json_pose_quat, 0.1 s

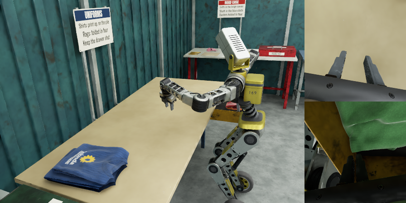R 39 -297 743, -19 42 -89, -8 -91 -42, 6. L 444 276 959, 5 -38 -92, -90 39 -21, 39. Base. Camera -108 1711 1620, 40 -84 -37, -91 -41 -5
{"right": {"position": [0.039, -0.297, 0.743], "rotation": [0.217, -0.971, 0.016, 0.101], "gripper": 0.006}, "left": {"position": [0.444, 0.276, 0.959], "rotation": [0.081, 0.523, -0.830, 0.176], "gripper": 0.039}, "base": [0.000, 0.000, 0.000]}

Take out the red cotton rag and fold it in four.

{"right": {"position": [0.049, -0.306, 0.750], "rotation": [0.217, -0.971, 0.017, 0.101], "gripper": 0.015}, "left": {"position": [0.443, 0.277, 0.959]}}
